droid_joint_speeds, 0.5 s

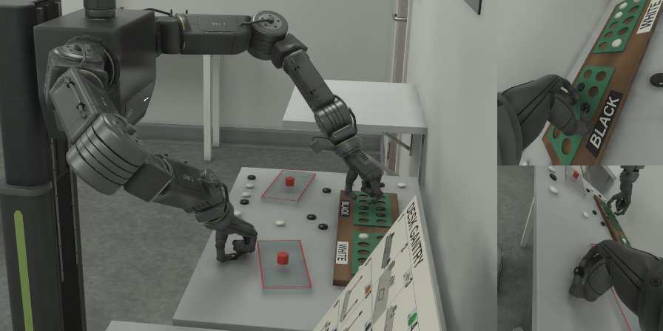R joints 77 64 -121 130 26 -33 47, 357 -150 777, 0 0 -100, 63 77 0, 9, tips 14 24 90, 15 53 91, 5 37 59, -8 34 53, -18 33 48. L joints 92 31 -123 84 66 -26 44, 604 116 810, 0 0 -100, -87 49 0, 16, tips 14 -19 91, 15 -59 92, 5 -37 54, -8 -34 49, -18 -34 44. Torso joints 689. Base. Camera 588 -1481 1456, -14 93 -33, 99 16 1

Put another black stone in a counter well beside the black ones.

[0.23, -0.20, 0.09, -0.04, 0.31, -0.17, 0.10, 1.00, 0.001, 0.003, -0.002, 0.000, -0.002, -0.001, 0.000, 0.000, -0.008, 0.000, 0.000, -0.005, -0.001, 0.000, -0.005, 0.11, 0.36, -0.03, 0.71, -0.49, -0.15, 0.30, 0.79, 0.000, 0.000, 0.000, 0.000, 0.000, 0.000, 0.000, 0.000, 0.011, 0.000, 0.002, 0.009, 0.000, 0.002, 0.006, 0.000, 0.000, 0.000, 0.000]
